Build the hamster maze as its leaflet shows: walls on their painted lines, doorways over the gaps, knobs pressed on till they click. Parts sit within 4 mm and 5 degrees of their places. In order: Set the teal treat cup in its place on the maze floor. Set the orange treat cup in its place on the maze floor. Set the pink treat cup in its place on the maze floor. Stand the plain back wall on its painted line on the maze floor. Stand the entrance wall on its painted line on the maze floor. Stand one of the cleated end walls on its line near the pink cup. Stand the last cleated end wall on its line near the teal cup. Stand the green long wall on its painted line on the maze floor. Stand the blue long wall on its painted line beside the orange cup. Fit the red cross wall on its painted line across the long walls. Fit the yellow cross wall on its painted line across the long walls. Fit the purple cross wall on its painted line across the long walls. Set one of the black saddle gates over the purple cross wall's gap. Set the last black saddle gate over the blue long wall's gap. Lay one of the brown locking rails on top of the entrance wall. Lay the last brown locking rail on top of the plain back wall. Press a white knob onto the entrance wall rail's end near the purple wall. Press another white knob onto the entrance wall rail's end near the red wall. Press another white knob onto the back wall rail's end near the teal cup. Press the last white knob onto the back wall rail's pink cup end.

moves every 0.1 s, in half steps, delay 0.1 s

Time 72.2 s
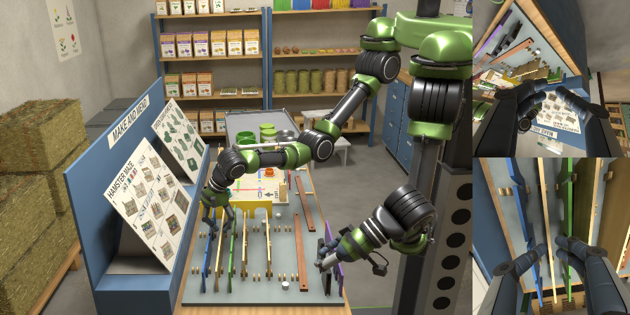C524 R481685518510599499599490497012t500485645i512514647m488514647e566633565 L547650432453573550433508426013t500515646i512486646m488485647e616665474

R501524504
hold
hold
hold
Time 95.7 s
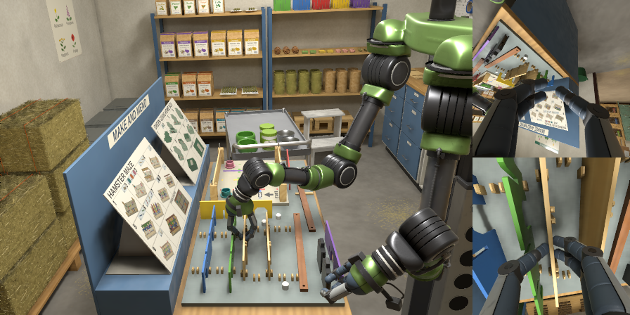C524 R500692517510600500599490497003t500489646i512510647m488510647e585655559 L546650409453573550433508426013t500515646i512486646m488485647e615665451

R501486501t500535475i500473484m500473484
R501468501t500533476
R503436503500502500500t500532477i500473484
R503410509t500531478m500473484
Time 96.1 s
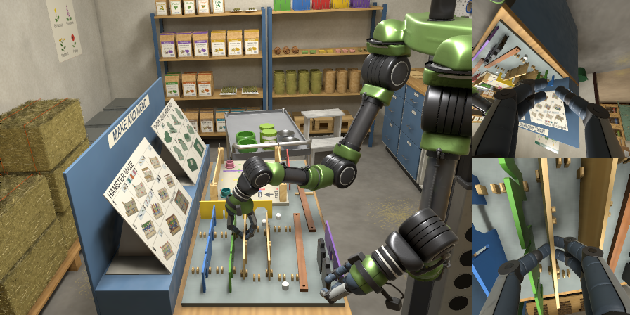C524 R500690517510600500599490497000t500493644i512509646m488509646e585655558 L546650409453573550433508426013t500515646i512486646m488485647e615665451

R502390528500506500500
R504384554500512500500
R507384589500522500500
R511392619499530499500
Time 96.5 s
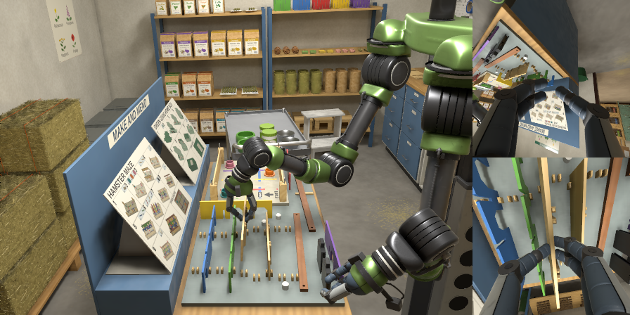C524 R500673521510600500599490493000t500493644i512509646m488509646e581653558 L546650409453573550433508426013t500515646i512486646m488485647e615665451

R511416643500536497500
R511444655501538499500
R511472660501540499500
R512488662501540499500
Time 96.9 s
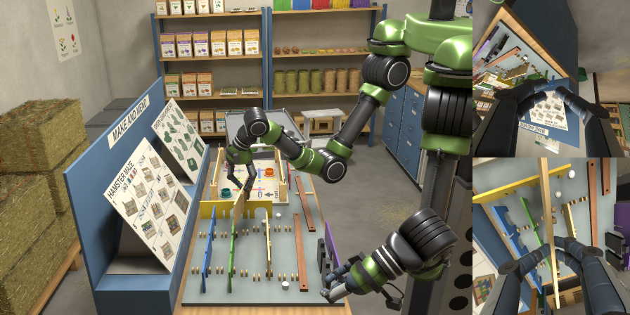C524 R501657544510600497596490474000t500493644i512509646m488509646e577652564 L546650409453573550433508426013t500515646i512486646m488485647e615665451

R514498660501540499500
R514498660500540500500
R512500662500540500500
R512500662500540500500
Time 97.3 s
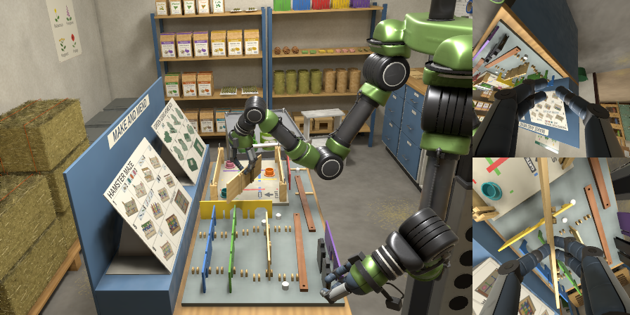C524 R503656575509599494585490449000t500493644i512509646m488509646e578655578 L546650409453573550433508426013t500515646i512486646m488485647e615665451

R511500660503540500500
R512498659503540500500
R511498657503540500500
R511498657500540500500
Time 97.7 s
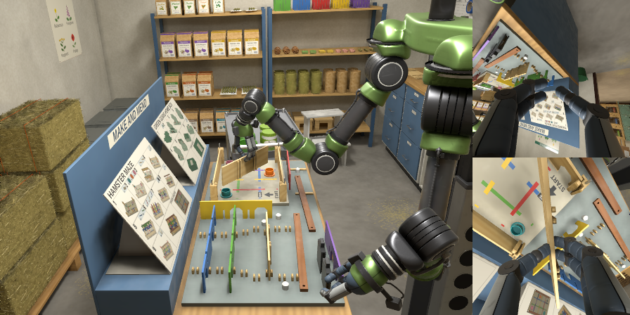C524 R504656600507599493572490432000t500493644i512509646m488509646e578655586 L546650409453573550433508426013t500515646i512486646m488485647e615665451

R512498659500540500500
R512498659501540501500
R512498659503540500500
R511498657503540500500t500531480i500472484
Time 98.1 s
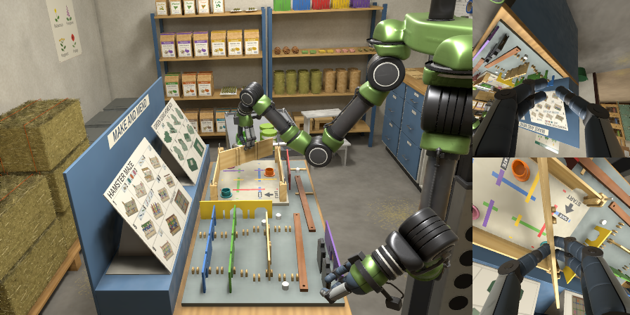C524 R505656628506599491553489416000t500493644i512509646m488509646e576652598 L546650409453573550433508426013t500515646i512486646m488485647e615665451

R512498656501540499500
R512498656501540501500
R514496657501540501500
R512496656501540501500
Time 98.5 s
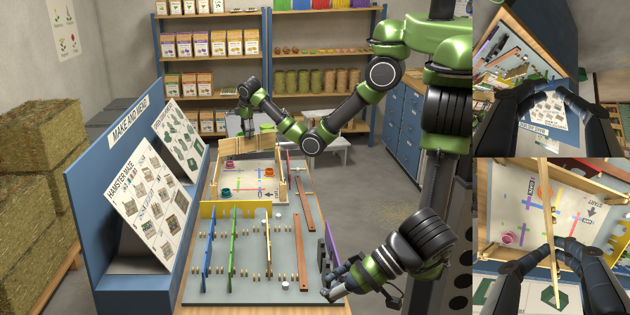C524 R507656660503599490528489405000t500493644i512509646m488509646e572644614 L546650409453573550433508426013t500515646i512486646m488485647e615665451

R511496652503538500500
R511498643503536500500
R509506618503530500500
R507512587501522501500
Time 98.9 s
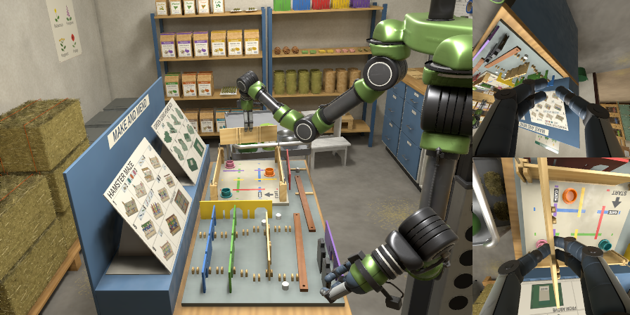C524 R508656684501599489508489401000t500493644i512509646m488509646e570636625 L546650409453573550433508426013t500515646i512486646m488485647e615665451

R504518551501514501500
R502520523
R503516506
R501508499
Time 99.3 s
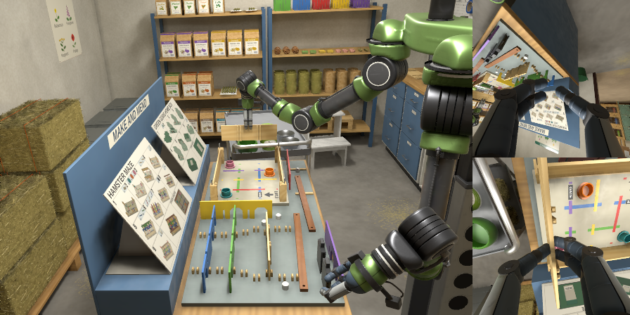C524 R509659696500599489497489401000t500493644i512509646m488509646e570631631 L546650410453573550433508426013t500515646i512486646m488485647e615665451

R501502499
hold
hold
hold
Rt500530480i500472483m500472483
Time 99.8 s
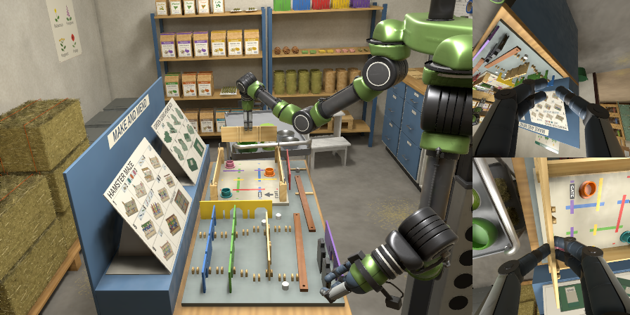C524 R508661696500599490497490401000t500492644i512509646m488509646e570632631 L546650409453573550433508426013t500515646i512486646m488485647e615665451

hold
hold
hold
hold
R503496494
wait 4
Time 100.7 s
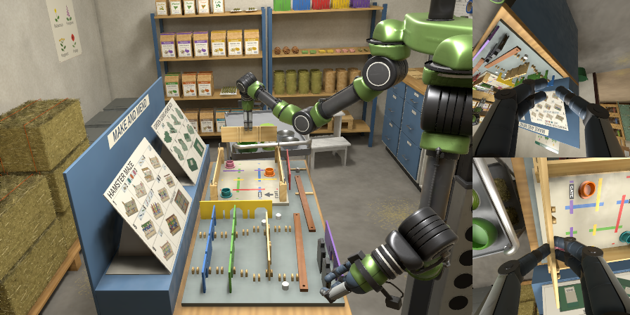C524 R508660695500599490497490401000t500492644i512509646m488509646e570632630 L546650409453573550433508426013t500515646i512486646m488485647e615665451

R503506500497500500500
R501516501493500498500
R501524501492500500500
R500526500
R501524499
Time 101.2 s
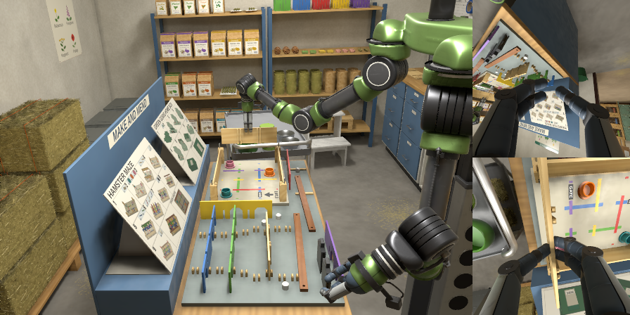C524 R508663696500599487497487401000t500492644i512509646m488509646e570631631 L546650409453573550433508426013t500515646i512486646m488485647e615665451

R503520497
R504516499
R504516499
R503514500
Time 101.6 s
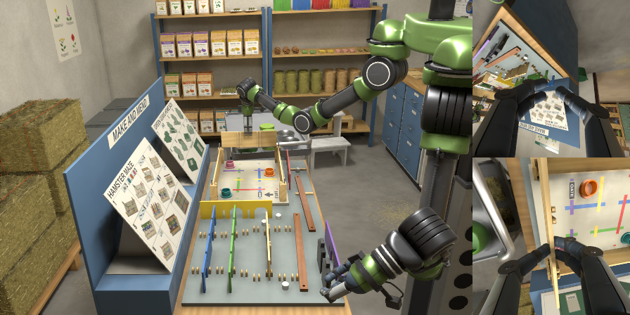C524 R508667696500599486497486401000t500492644i512509646m488509646e570632631 L546650409453573550433508426013t500515646i512486646m488485647e615665451

R501516499
R501514499
R501514499
R501508499
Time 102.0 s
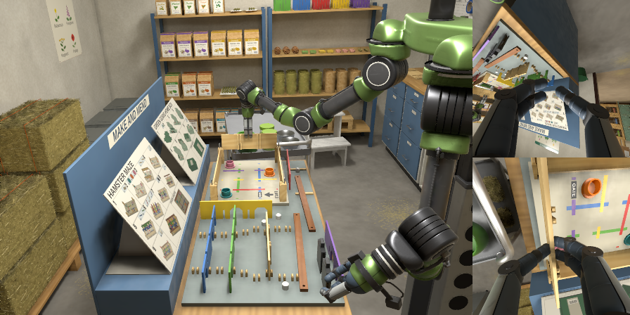C524 R508671696500599486497486401000t500492644i512509646m488509646e571633630 L546650409453573550433508426013t500515646i512486646m488485647e615665451

hold
hold
hold
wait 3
R503510500t500530481i500472482
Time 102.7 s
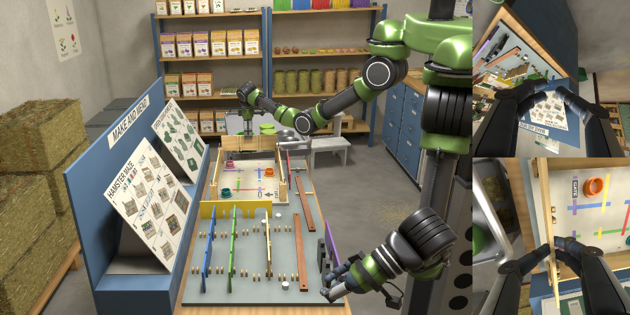C524 R508672696500599486497486401000t500492644i512509646m488509646e571633630 L546650409453573550433508426013t500515646i512486646m488485647e615665451

R503522500497500500500
R503540500
R503548500
R503556497
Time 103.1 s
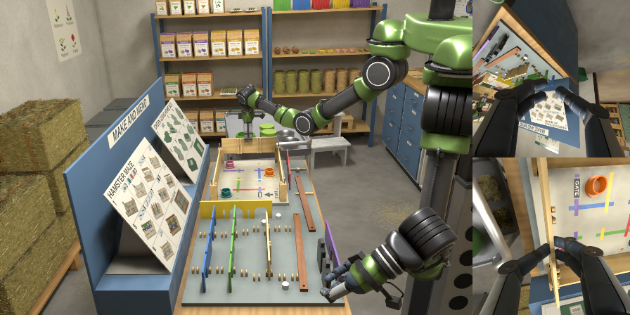C524 R508677696500599485497485401000t500492644i512509646m488508646e571633630 L546650409453573550433508426013t500515646i512486646m488485647e615665451

R503554497
R501544499503500500500
R503534500506500500500
R503520500
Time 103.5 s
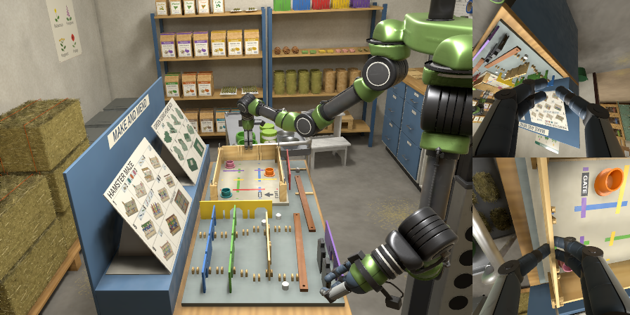C524 R508687696500599486497486401000t500492644i512508646m488509646e572635629 L546650409453573550433508426013t500515646i512486646m488485647e615665451

R503512500
hold
hold
hold
hold
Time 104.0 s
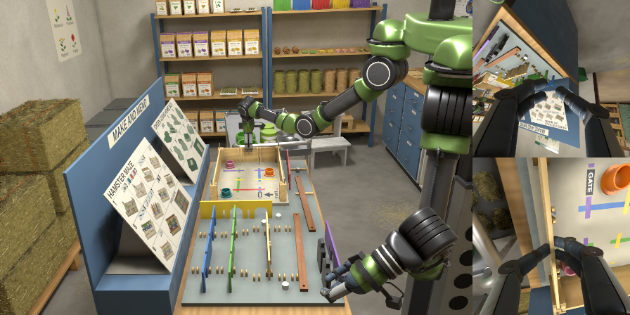C524 R508689696500599487497487401000t500492644i512509646m488509646e572635629 L546650409453573550433508426013t500515646i512486646m488485647e615665451

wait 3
Rt500516492i500485492m500484492
R503496500t500501500i500499500m500499500
Rt500498500i500501500m500501500
Rt500497500i500502500m500502500
Rt500497499i500502499m500502499
hold
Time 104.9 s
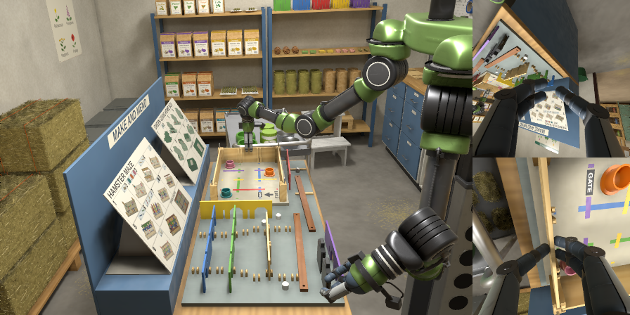C524 R508688696500599487497487401005t500489644i512511646m488511646e573635629 L546650409453573550433508426013t500515646i512486646m488485647e615665451

R501498499i500501500m500502500
R501496499m500501500 L500500500
R501484499 L493504507499502499500
R501466499t500499501i500501500 L481510518499506496500
R504434496499500501500t500498501m500501500 L459520538497512491500
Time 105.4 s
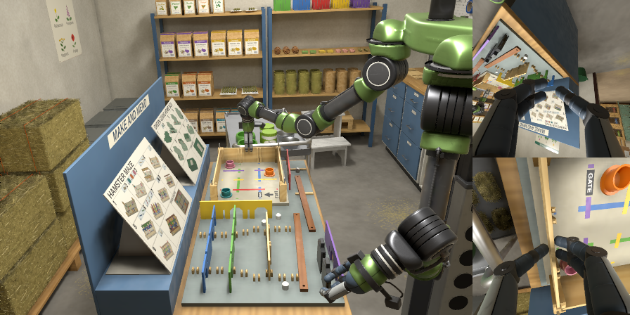C524 R508687696500599487497487401008t500488644i512513646m488513646e572635629 L545650410454574549433508426013t500515646i512486646m488485647e615665451

R507408490496498507500t500497501 L439528558495518489500
R518388475487494521500t500498501i500501501m500501501 L424538583491524484500
R534382454476490536500 L416542601486528483500
R555386427470480550500 L422544612486530483500
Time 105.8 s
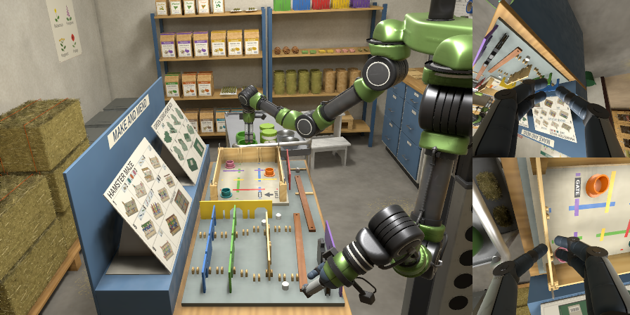C524 R509674695496599484498484401011t500485645i512514646m488514646e574636629 L536655419464578551427510433013t500515646i512486646m488485647e611665453

R571392403470470559500 L429542617485530484500
R584412382476460562500 L438542621483532485500
R592434370483454560500 L444542630481532485500
R595464364493452554500 L452542636479534487500
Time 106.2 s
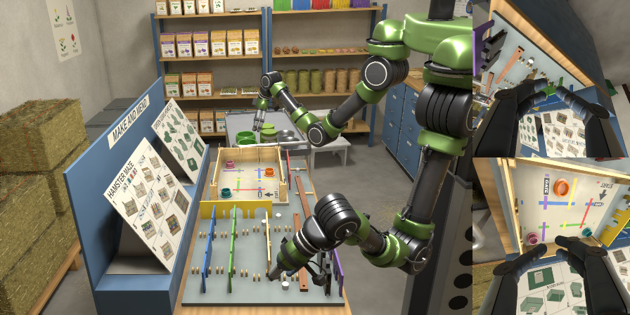C524 R521653677466587464525471408012t500485645i512514647m488514647e592651624 L521664442485586548415514449013t500515646i512486646m488485647e604664460

R593484363499452548500 L460542642478534488500
R589496370504456540500 L469540645475534491500
R580498381506460533500 L480536648473534492500
R562498408506468524500 L491534651473536495500
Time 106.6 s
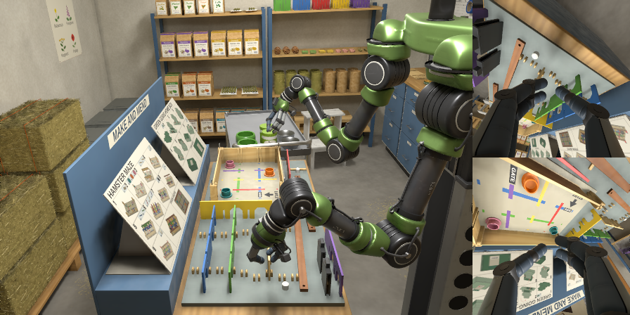C524 R537650653455576453556483419012t500485645i512514647m488514647e609662609 L514672467501593536407514465013t500515646i512486646m488485647e601664468

R543500438505478517500 L501532650473536495500
R525500465501488510500 L511532652473536498500
L521528651472536499500
L528524641474536502500
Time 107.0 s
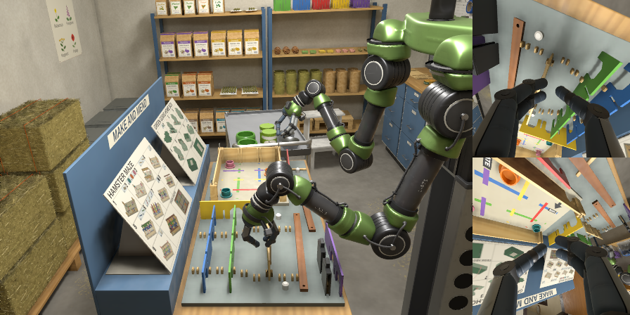C524 R544650643454573450567492426012t500485645i512514647m488514647e614665602 L513677490510597520403513482013t500515646i512486646m488485647e599664474

L533520623476532504500
L530514590483524502500
L521508557489516502500
L512502530
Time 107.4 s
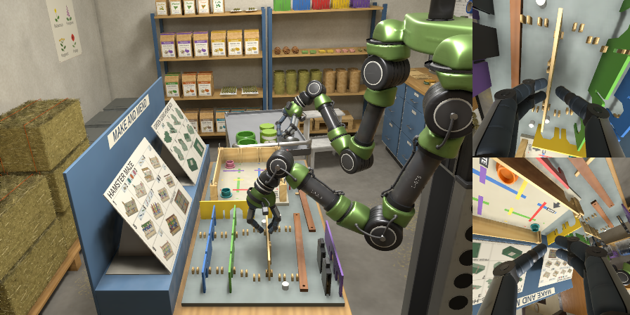C524 R544650643454573449567492427012t500485645i512514647m488514647e614665602 L519681514511599501401511501013t500515646i512486646m488485647e601663483

L507500513499504501500
hold
hold
hold
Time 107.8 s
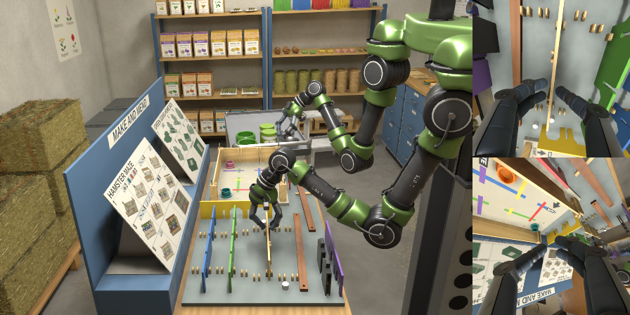C524 R544650643454573449567492427012t500485645i512514647m488514647e614665602 L519682517510599500401510503013t500515646i512486646m488485647e601663484

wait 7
L502500496
hold
hold
hold
L503506497
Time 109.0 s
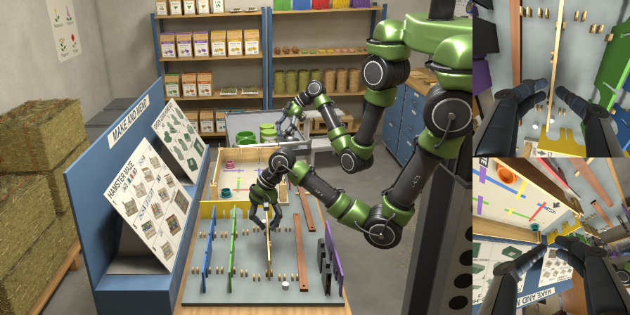C524 R544650643454573449567492427012t500485645i512514647m488514647e614665602 L519682517510599500401510503013t500515646i512486646m488485647e601663483

L503516497
L503534497
L503544497500502500500
L503544497
